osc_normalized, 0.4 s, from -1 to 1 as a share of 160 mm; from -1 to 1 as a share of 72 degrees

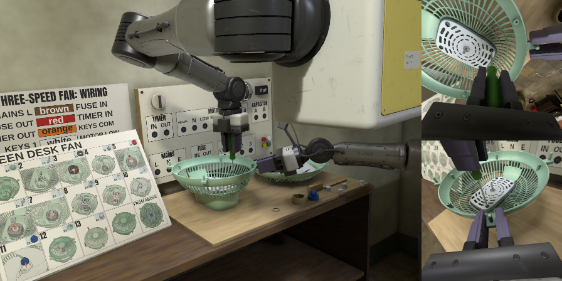R 405 -156 133, 74 62 -26, 65 -76 0, 16. L 459 -88 194, 0 0 -100, -96 -29 0, 21. Base. Camera -314 591 431, 77 -60 -20, -62 -78 -6

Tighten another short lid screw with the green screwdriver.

[0.000, 0.000, 0.000, 0.000, 0.000, 0.000, 0.81, 0.008, 0.006, 0.005, 0.000, -0.001, 0.697, 0.72, 0.000, 0.000, 0.000]
